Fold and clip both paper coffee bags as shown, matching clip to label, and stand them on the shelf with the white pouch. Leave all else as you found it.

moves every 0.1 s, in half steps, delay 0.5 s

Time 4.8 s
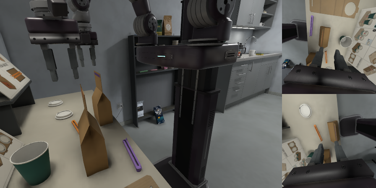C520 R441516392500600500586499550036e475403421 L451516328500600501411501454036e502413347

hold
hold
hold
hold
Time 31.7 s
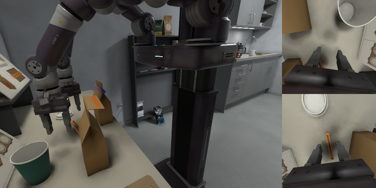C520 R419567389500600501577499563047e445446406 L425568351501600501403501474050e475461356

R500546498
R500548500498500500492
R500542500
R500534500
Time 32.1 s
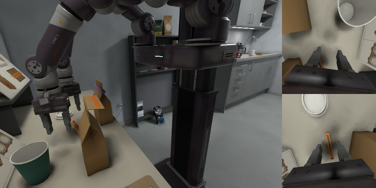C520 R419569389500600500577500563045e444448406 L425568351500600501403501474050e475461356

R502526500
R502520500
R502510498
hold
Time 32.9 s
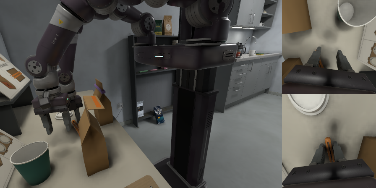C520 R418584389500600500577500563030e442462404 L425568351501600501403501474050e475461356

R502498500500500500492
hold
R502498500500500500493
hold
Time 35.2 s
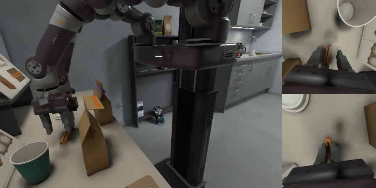C520 R418583380500600500596500527016e444463400 L425568351500600501403501474050e475461356

R502498500500500500508
hold
hold
L502510498498498502497
L503532494
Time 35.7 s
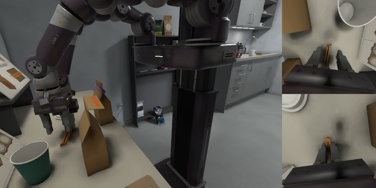C520 R418584380500600500596500527026e444464400 L425568351501600501403501474050e475461356

L503548492
L503554492500498500497
L502548496
L504538499500500502497
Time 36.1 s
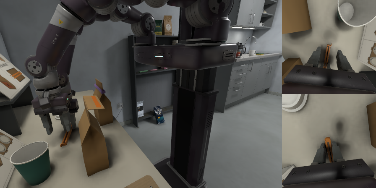C520 R418584380500600500596500527024e444464400 L425569351500600500404500474049e475462357

L504522500
L502508500500500502497
hold
L502498500500500500497
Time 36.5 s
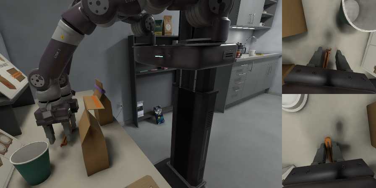C520 R418584380500600500596500527024e444464400 L426581349501600500404501472041e474473356

hold
L502498500500500500497
hold
L502496500500500500497
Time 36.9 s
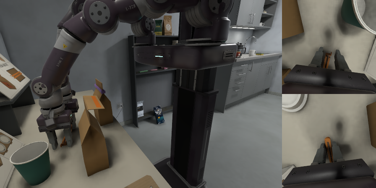C520 R418584380500600500596500527024e444464400 L426583349500600500404500473038e475476356

hold
L504498500500500502497
hold
L502498500500500500497
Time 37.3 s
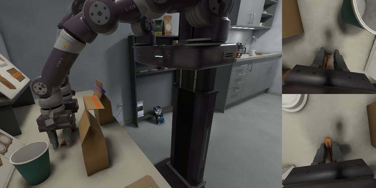C520 R418584380500600500596500527024e444464400 L426583349500600500404500473032e475476356

hold
L502498500500500500497
hold
L502498500500500500497
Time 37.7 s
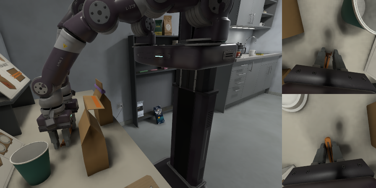C520 R418584380500600500596500527024e444464400 L426583349499600500404499473023e475475356

hold
L502498500500500500497
hold
hold
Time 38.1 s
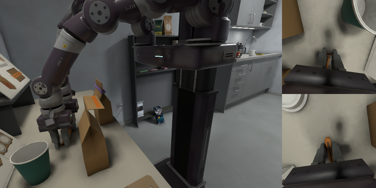C520 R418584380500600500596500527024e444464400 L426583349500600500404500473018e475476356

L504498500500494500500
L504498499500482500500
L504498499500474500500
L504498499500472500500
L504498499500474500500
L504498499500474500500
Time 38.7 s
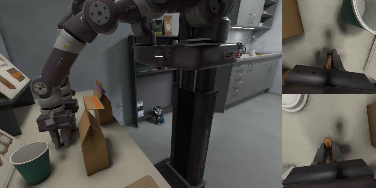C520 R418584380500600500596500527024e444464400 L426583349500600500404500472018e475476356

L504498500500478502500
L502498500
L502498500500498500517
hold
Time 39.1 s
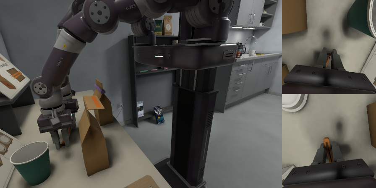C520 R418584380500600500596500527024e444464400 L426583349500600500411500454019e475475355

hold
hold
hold
hold
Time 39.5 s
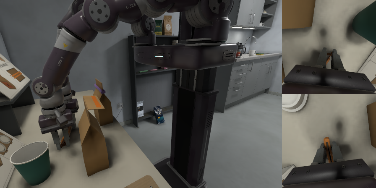C520 R418584380500600500596500527024e444464400 L426583349500600500417500444027e475475355

R502498500500500500494 L502482500500510500504
L502464500500520500510
L502450500500528500500
L502442500500532500504
L504448500500530500500
L504460500500524500500
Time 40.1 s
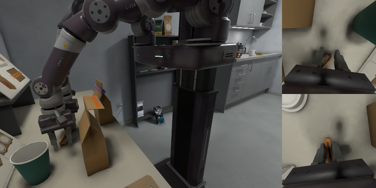C520 R418584380500600500596500527021e444464400 L426583349500600500416500445037e475474355

L502476500500514498500
hold
hold
hold
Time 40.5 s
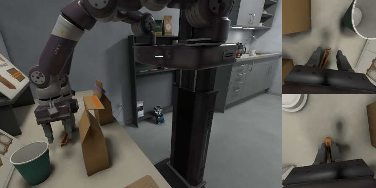C520 R418584380500600500596500527019e444464400 L426572349499600500407499464050e475463355

hold
hold
R502480500 L504470500
R504460499 L504440500
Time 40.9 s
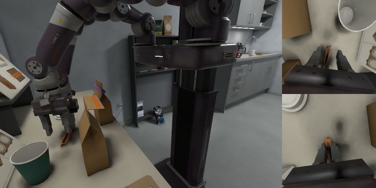C520 R418584380500600500596500527019e444464400 L426568349500600500404500473050e475461355

R507440495 L502414500
R511424491 L504400500
R516414486500498500500 L506392499
R516410484500496500500 L510392499
R516408482 L525398495500498500500
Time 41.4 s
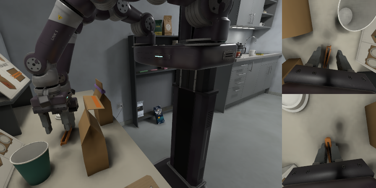C520 R418578380500600500596500527019e444460400 L426560349500600500404500472050e476455356

R518408482502498500500 L545408492500496500500
R518408484502496498500 L568430488500494498500
R518408484500496498500 L589452485500492498500
R518408482 L599474480500492498500
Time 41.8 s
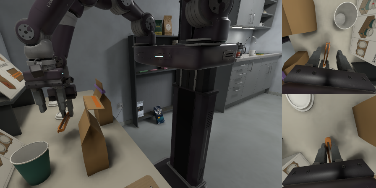C520 R420562377499600499596501528019e449444400 L427540349499600500404499472050e482438356

R521410478500498498500 L605488479500492498500
R526414473500494498500 L607496479500490498500
R530420468500494500500 L605498481500490498500
R540436457500492500500 L605500481500492498500
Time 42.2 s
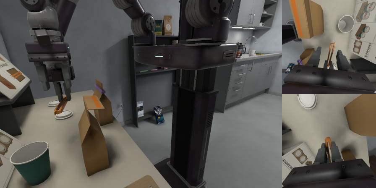C520 R424542373499600500595501530019e456429402 L441524346499600500405499468050e494421355

R551456446502490498500 L607500481498492498500
R559480435500490498500 L607502479499490496500
R561502431500490500500 L605508481500490498500
R559518433500488500500 L595524482500492498500
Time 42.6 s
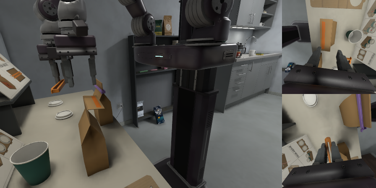C520 R429523367499600499594501533019e465418405 L463523342498600500408499462050e507411353

R556526437498488498500 L580540486498494498500
R547530447498490498500 L551552492498496498500
R535526460498494500500 L525554497
R521516478498496500500 L508534501
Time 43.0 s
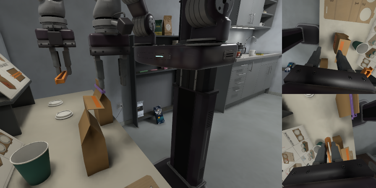C520 R442519352499600501591501541019e472417399 L488525337498600500411499455050e518405351

L502510502
hold
hold
hold
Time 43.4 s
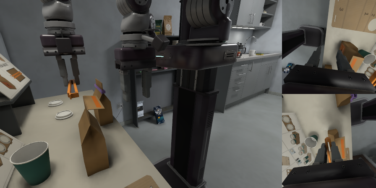C520 R451525342500600501588500547019e476424390 L498535335500600500412500453050e516410345

hold
R498500502
R498500504 L500498504
hold
